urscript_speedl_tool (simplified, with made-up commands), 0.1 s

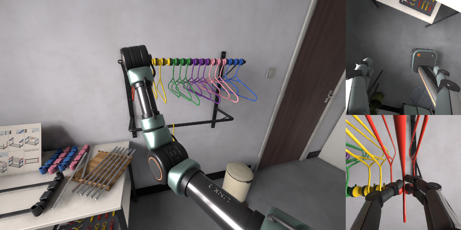R -165 46 631, -24 22 94, -97 0 -25, 1, tips 0 -8 146, 12 10 147, -12 9 147. L -494 290 -36, 1 100 0, 87 0 50, 126, tips 0 75 145, 12 -74 147, -12 -74 147. Base. Head -30 23. Camera 642, 0 39 92, 100 0 0

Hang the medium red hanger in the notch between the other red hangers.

right: speedl(in_tool([-0.059, -0.006, 0.085, 0.03, -0.09, -0.05]), a=5)
right: rq_move(255)
right: set_thumb([0.000, 0.000, 0.000])
right: set_index([0.000, 0.000, 0.000])
right: set_middle([0.000, 0.000, 0.000])
left: speedl(in_tool([0.000, 0.000, 0.000, 0.00, 0.00, 0.00]), a=5)
left: rq_move(0)
left: set_thumb([0.000, 0.000, 0.000])
left: set_index([0.000, 0.000, 0.000])
left: set_middle([0.000, 0.000, 0.000])
set_base([0.000, 0.000, 0.00])
set_head([0.00, 0.00])
